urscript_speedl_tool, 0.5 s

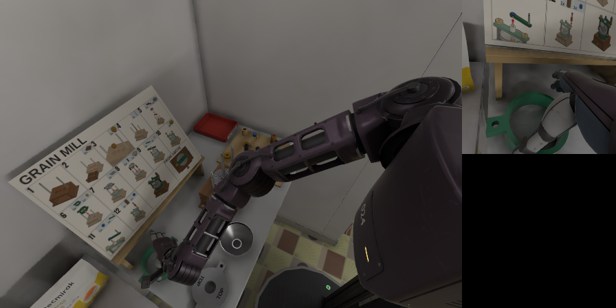R -252 693 214, -44 89 -12, -39 -7 92, 81, tips 13 -16 101, 13 119 82, -2 111 99, -13 108 94, -18 32 45. Base. Camera 742, -3 74 67, 100 4 0

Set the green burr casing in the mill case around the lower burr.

speedl(in_tool([-0.015, -0.003, 0.026, -0.02, 0.00, 0.01]), a=5)
rq_move(0)
set_thumb([0.000, 0.000, 0.000])
set_index([0.000, 0.000, 0.000])
set_middle([0.000, 0.000, 0.000])
set_ring([0.000, 0.000, 0.000])
set_little([0.000, 0.000, 0.000])
set_base([0.000, 0.000, 0.000])
